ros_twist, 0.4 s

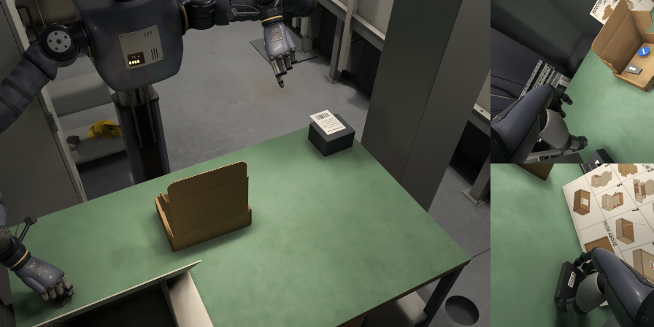R 572 -471 16, 7 -7 -99, 71 70 0, 43, tips 14 7 125, 16 86 125, 6 44 69, -10 40 61, -21 39 55. L 449 286 382, 8 20 -98, -93 37 0, 45, tips 15 -5 125, 15 -88 125, 6 -43 74, -10 -40 66, -21 -39 60. Base. Camera 1371 -330 1150, -61 34 -71, 49 87 0

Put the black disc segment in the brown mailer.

right_twist: {linear: {x: 0.000, y: -0.001, z: 0.072}, angular: {x: 0.00, y: 0.00, z: 0.00}}
right_gripper: {position: 0.027}
right_thumb: {thumb_x: 0.002, thumb_y: -0.002, thumb_z: 0.003}
right_index: {index_x: 0.002, index_y: -0.003, index_z: -0.003}
right_middle: {middle_x: 0.000, middle_y: 0.000, middle_z: -0.009}
right_ring: {ring_x: 0.000, ring_y: 0.002, ring_z: -0.008}
right_little: {little_x: -0.002, little_y: -0.001, little_z: -0.005}
left_twist: {linear: {x: 0.000, y: 0.000, z: 0.000}, angular: {x: 0.00, y: 0.00, z: 0.00}}
left_gripper: {position: 0.045}
left_thumb: {thumb_x: 0.000, thumb_y: 0.000, thumb_z: 0.000}
left_index: {index_x: 0.000, index_y: 0.000, index_z: 0.000}
left_middle: {middle_x: 0.000, middle_y: 0.000, middle_z: 0.000}
left_ring: {ring_x: 0.000, ring_y: 0.000, ring_z: 0.000}
left_little: {little_x: 0.000, little_y: 0.000, little_z: 0.000}
cmd_vel: {linear: {x: 0.000, y: 0.000}, angular: {z: 0.000}}
